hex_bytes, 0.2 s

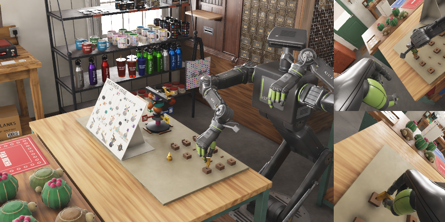R 177 932 1473, 0 100 1, -83 0 -56, 0, tips 15 37 124, 17 53 126, 7 43 68, -10 40 61, -21 40 55. L 458 653 1456, -1 100 1, 91 0 41, 21, tips 15 -22 124, 15 -72 126, 6 -43 74, -10 -40 66, -21 -39 59. Base. Camera 1008, 0 42 91, 100 0 0

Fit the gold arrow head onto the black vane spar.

7FE8077CF800800800FF38008008008008008008008017E98018007E97FC8027F0800800800800800800C8B800800800800800800800800800800800800800800800800800800
